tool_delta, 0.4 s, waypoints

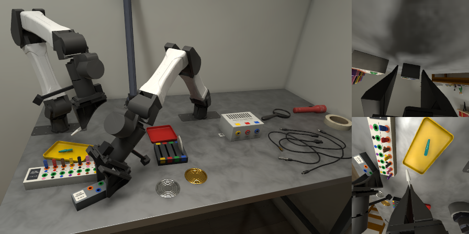R -275 399 636, 24 96 -10, -52 22 82, 2. L -166 497 475, -56 70 -44, 62 0 -78, 58. Camera 515, 3 48 88, 100 -6 0

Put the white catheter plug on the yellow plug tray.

R511519528488518488498 L488496446498500498500
